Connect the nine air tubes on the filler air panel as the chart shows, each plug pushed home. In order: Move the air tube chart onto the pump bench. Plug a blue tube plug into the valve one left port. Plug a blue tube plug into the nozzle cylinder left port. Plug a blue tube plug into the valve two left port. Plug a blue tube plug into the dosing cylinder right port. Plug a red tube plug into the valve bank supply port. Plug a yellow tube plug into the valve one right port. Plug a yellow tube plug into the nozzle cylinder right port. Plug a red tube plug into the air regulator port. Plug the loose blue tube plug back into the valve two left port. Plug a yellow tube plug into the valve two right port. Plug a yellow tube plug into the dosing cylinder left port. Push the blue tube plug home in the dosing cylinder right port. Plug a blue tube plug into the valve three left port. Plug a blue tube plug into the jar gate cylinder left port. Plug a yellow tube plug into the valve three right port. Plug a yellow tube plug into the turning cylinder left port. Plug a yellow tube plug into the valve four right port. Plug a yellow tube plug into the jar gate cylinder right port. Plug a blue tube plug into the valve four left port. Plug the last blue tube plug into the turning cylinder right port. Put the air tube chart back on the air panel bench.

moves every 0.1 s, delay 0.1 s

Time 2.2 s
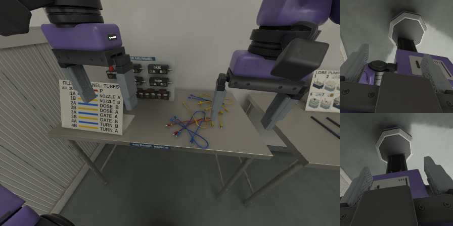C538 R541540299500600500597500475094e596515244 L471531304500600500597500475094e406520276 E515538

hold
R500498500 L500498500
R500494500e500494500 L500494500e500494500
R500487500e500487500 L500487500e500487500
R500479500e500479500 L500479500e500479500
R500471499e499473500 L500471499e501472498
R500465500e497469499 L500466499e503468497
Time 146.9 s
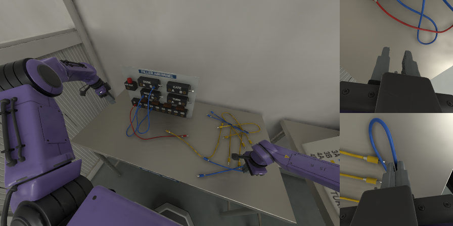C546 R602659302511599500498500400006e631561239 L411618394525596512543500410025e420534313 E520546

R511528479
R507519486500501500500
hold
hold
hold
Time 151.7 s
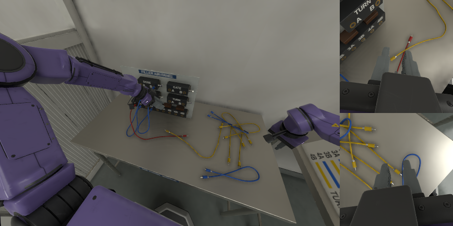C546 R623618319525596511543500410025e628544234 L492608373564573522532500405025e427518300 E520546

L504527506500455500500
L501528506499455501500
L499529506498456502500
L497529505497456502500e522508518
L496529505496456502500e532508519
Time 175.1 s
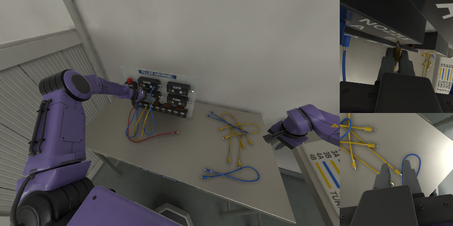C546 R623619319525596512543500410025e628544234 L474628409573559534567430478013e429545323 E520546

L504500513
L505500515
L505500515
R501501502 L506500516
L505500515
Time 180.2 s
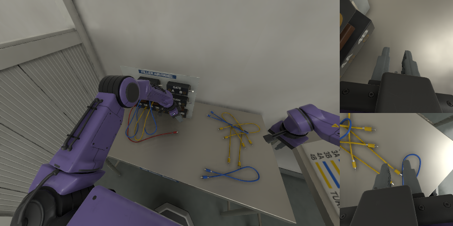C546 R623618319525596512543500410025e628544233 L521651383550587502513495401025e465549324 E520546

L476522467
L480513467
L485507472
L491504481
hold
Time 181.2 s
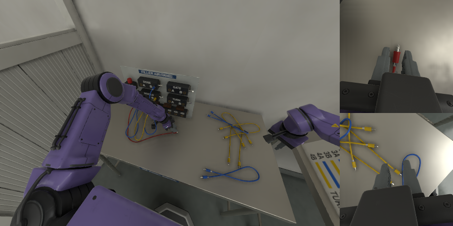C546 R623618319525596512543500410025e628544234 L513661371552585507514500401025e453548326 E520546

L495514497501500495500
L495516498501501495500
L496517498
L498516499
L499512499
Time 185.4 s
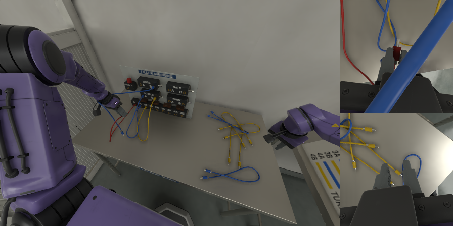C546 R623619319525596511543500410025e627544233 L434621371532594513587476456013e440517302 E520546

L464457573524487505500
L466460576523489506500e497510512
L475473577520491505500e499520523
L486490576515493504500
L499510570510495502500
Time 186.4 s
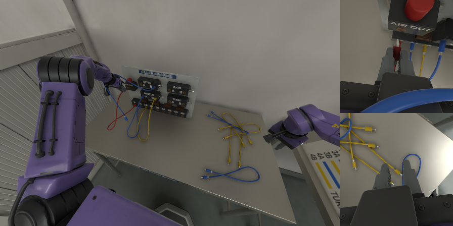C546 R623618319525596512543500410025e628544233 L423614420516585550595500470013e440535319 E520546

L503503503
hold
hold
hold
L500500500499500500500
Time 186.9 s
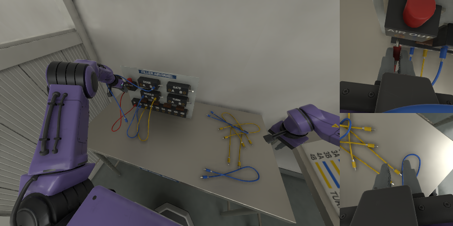C546 R623618319525596512543500410025e628544233 L424617422516585551595500470013e440538321 E520546

hold
hold
L499499500498500500500
R500500501 L500499501497500501500
L500499502
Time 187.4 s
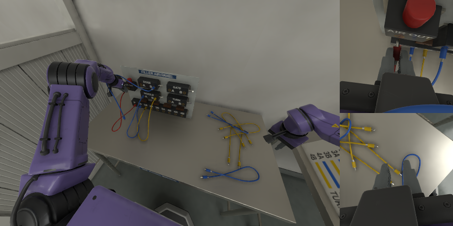C546 R623618319525596512543500410025e628544233 L424617422516585550595500470013e440538321 E520546

L501499503
R500500500
L501499502499500500500
L500499501
hold
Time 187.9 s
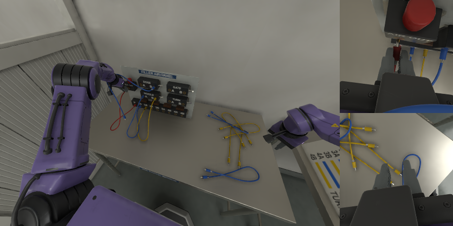C546 R623619319525596511543500410025e628544234 L424616423515586548595500470013e440540322 E520546

hold
hold
hold
L501500500
hold
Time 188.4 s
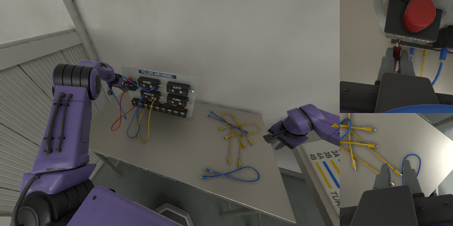C546 R623618319525596512543500410025e628544234 L424616424515586548595500470013e440540322 E520546

L502500501
L501500502
L501500502
L501500502
L501500502
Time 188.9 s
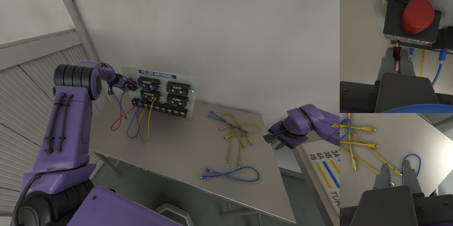C546 R623618319525596512543500410025e628544234 L424616424515586548595500470013e441541322 E520546

L501500502
R500500500 L501500502
hold
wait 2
R500500500 L502500504
L503500507
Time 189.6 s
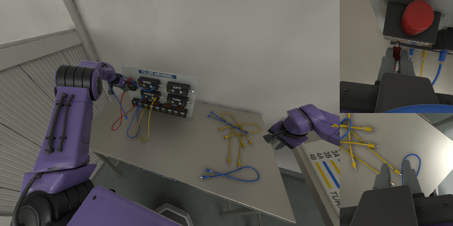C546 R624618319525596512543500410025e628544234 L424616425515587548595500470013e441541323 E520546

L504500510
L505500513
L505500514
L506500515
L506500516
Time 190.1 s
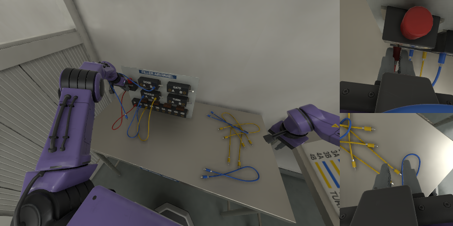C546 R624618319525596512543500410025e628544234 L425616427515587547595500470013e441545325 E520546

L506500516
hold
R501502503 L505500512
L503500507
L502501502
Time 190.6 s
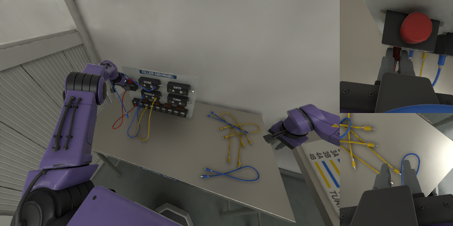C546 R624618320525596512543500410025e628544235 L426616429514588546595500469013e441548327 E520546

L502501501
L502501501
L502500501
hold
R500501502 L501500501
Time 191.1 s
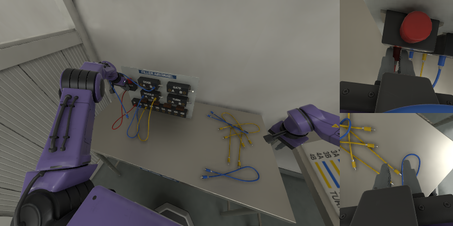C546 R624618319525596512543500410025e628544234 L425616427514587548595501470013e441544325 E520546

hold
hold
L501500502501500499512
hold
L501500501
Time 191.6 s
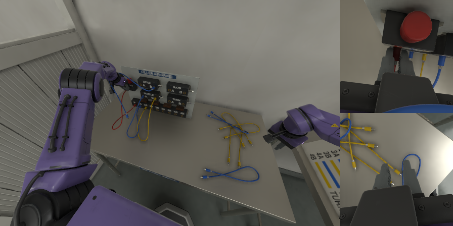C546 R623619319525596512543500410025e628544234 L425616427515587548595500470015e441544324 E520546

hold
hold
R500499499 L498493495
L497487489
L494480481499500500500
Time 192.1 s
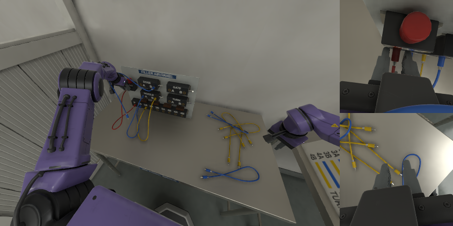C546 R623619319525596512543500410025e628544234 L425616427515586549595500470025e440544324 E520546

L492476473e503467482
L491477466e503464478
L490480462
L491486465
L492490471
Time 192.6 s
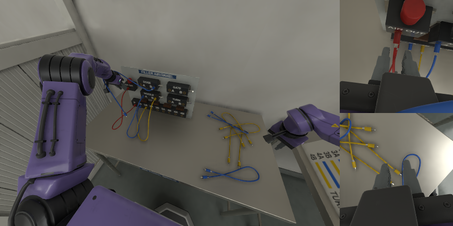C546 R623619319525596511543500410025e628544234 L423608418515586549595500470025e441532317 E520546

L495495481
hold
L498499495
hold
hold
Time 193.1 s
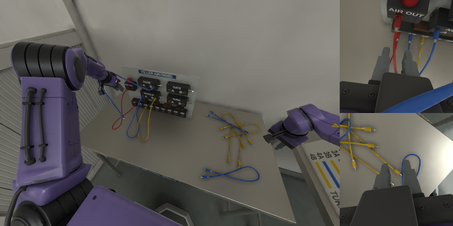C546 R623618319525596511543500410025e627544234 L421606410515586548595501470025e441525312 E520546

hold
hold
L499500500499500499500
L502501498498500498500
L509503494495501497500
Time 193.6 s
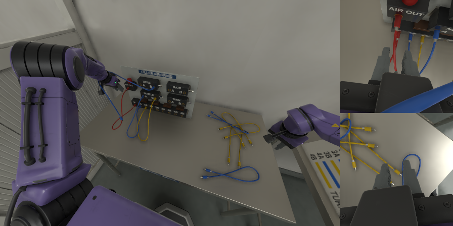C546 R623618319525596512543500410025e627544234 L421606410515587548595501470025e441525312 E520546

L519506487491502495500e496500499
L529508479485502493500e492499498
L538509471480503492500e489498497
L543507463475503493500e488498497
L543505457472502496500e487498496
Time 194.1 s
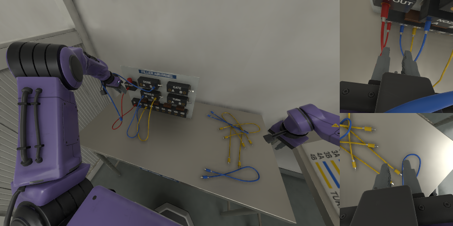C546 R623618319525596511543500410025e628544234 L428608405521591537595491469025e440525311 E520546

L538499452469501501500e485498495
L530491450469499508500e484497494
L518482452471497515500e483497494
L505473458476495522500e482497493
L493465468483493528500e482498493
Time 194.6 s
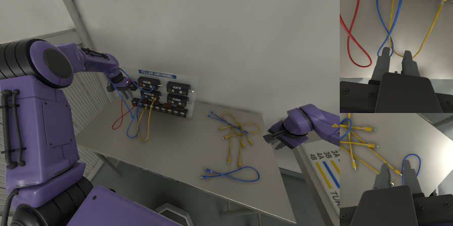C546 R623618319525596511543500410025e628544233 L442608388520598502595482473025e435524309 E520546

L483456478491491533500e483498492
L475449489499488535500e484498492
L472443497506486536500e485498492
L470441503511485534500e487498493
L472442507515486530500e488499494
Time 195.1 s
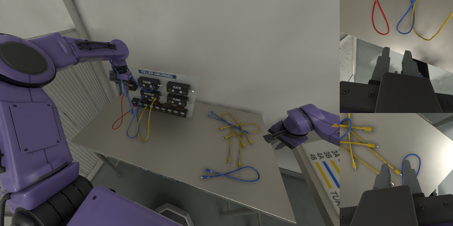C546 R623618319525596511543500410025e628544233 L437592380482598489598516486025e428522306 E520546

L475447508516487525500e490499495
L480455508515490520500e492499495
L486466506512492514500e495499497
L491479503
hold
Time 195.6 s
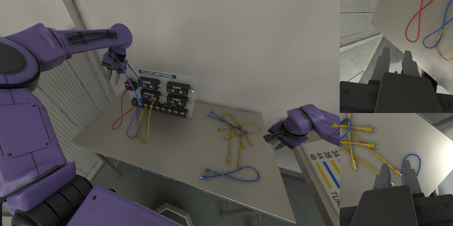C546 R623618319525596511543500410025e628544233 L428574382452588500588548507025e424522304 E520546

L498494500502499501500
L499497499
hold
L500499499
hold
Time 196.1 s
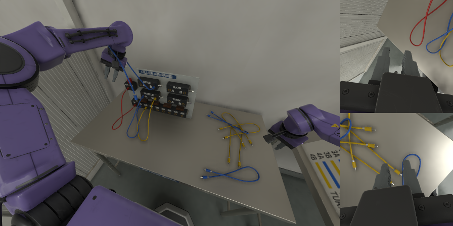C546 R623619319525596511543500410025e628544233 L427571383449586502585551510025e424522303 E520546

hold
hold
hold
L501499500
hold
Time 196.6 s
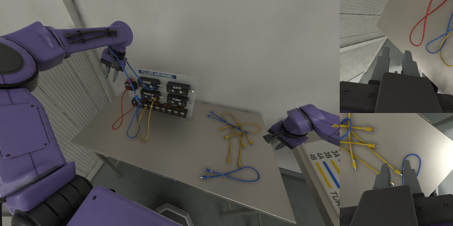C546 R623619319525596511543500410025e628544233 L427571383449586502586551510025e424522303 E520546

hold
hold
L500499499
hold
hold
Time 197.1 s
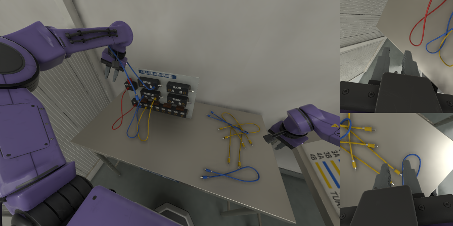C546 R623619319525596511543500410025e628544233 L428571383449586502586551510025e425522304 E520546

hold
hold
L499499499
hold
L500500499
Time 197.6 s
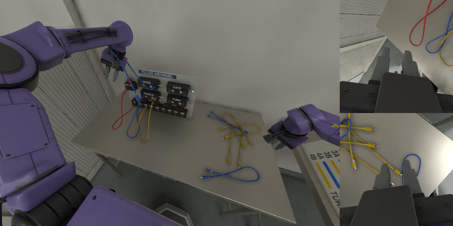C546 R623619319525596511543500410025e628544233 L427571383449586502586551510025e425522303 E520546

L507503496501499498500
L515506493502497497500
L527511488504495496500
L537516484506493495500e506493494
L545520481507491494500e508492494
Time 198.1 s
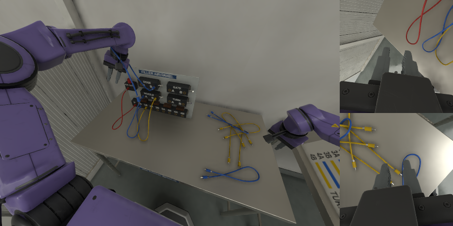C546 R623618319525596511543500410025e628544233 L432573381451587503586549514025e425521303 E520546

L549522479507490494500e510492495
L551522479507490494500e514492496
L551523479507490494500e517492496
L551523479508490495500e519492496
L550523479508489495500e520492496
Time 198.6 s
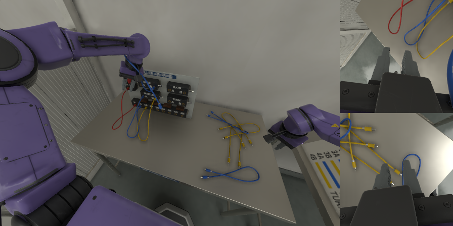C546 R623618319525596511543500410025e628544234 L450582374456590505587541529025e430518301 E520546

L550522479508489495500e522493497
L550522479508489495500e525493497
L550523479508489496500e527494497
L549523479509489496500
L550523479509489496500
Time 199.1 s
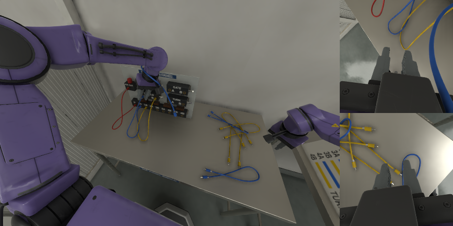C546 R623618319525596511543500410025e628544234 L469590366460591509583532545025e439515300 E520546

L549523480509489497500
L549523479509489497500e537498497
L549522480509489498500e539500496
L549522479509489498500e539502495
L548523479509489498500e542504494
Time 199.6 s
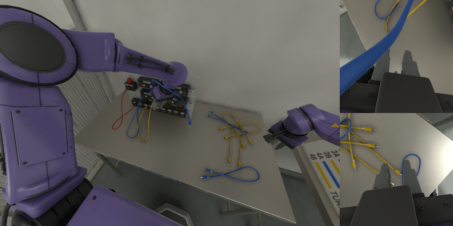C546 R623618319525596512543500410025e628544234 L487599359460591515576524560025e452513298 E520546

L545527479508491499500e543507496
L541531481506494500500
L531540483501499503500
L520547486496505505500
R500500500 L507553490491511507500e521525520
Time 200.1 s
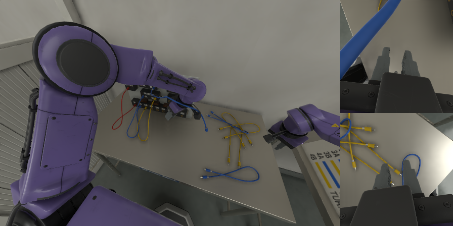C546 R623618319525596512543500410025e628544234 L503610352458589518570519568025e468516298 E520546

L497555493489515508500e514528525
L490555496487517509500
L487555496487518510500
L487555497487519510500
L490555496489519509500e513534521
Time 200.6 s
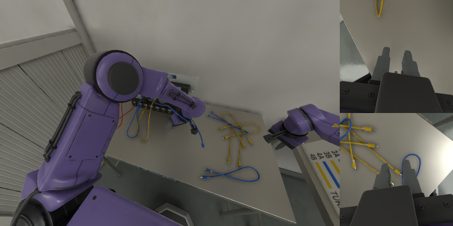C546 R624618319525596512543500410025e628544233 L502630349451586513578537550025e475527306 E520546

L504547495493517502500e508527517
L519537492497514493500
L522523493499509490500
hold
hold
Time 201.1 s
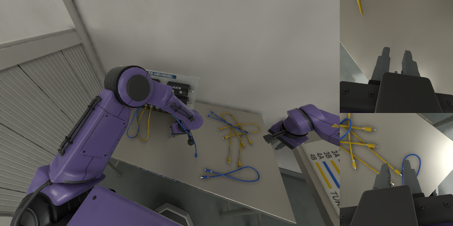C546 R623619319525596511543500410025e628544233 L505646347454588516587539531025e479536312 E520546

L503501498500501498500
hold
hold
hold
hold
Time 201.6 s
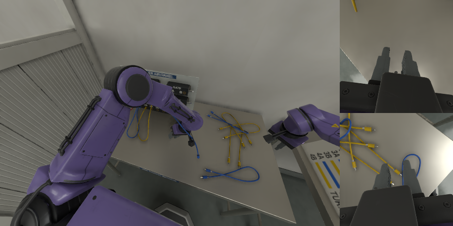C546 R623619319525596511543500410025e628544233 L506647347457589516588537530025e478536312 E520546

hold
hold
hold
hold
hold
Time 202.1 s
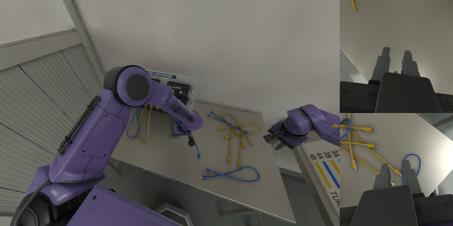C546 R623618319525596512543500410025e628544233 L506647347457589516588537530025e478536312 E520546

L501502500501505499500
L502505500501509497500
L504507499501515495500
L506509498501518494500
L507510497501520493500
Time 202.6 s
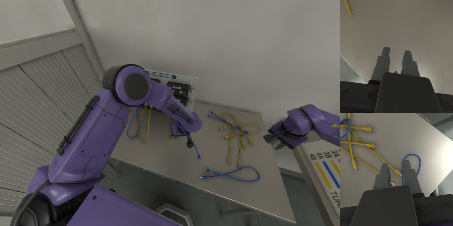C546 R623619319525596511543500410025e628544233 L506648347461590521591534522025e478536312 E520546

L507510497501521493500e491497502
L508511497500521493500
L508511497500521493500
L508511497500521493500
L508511496499521492500
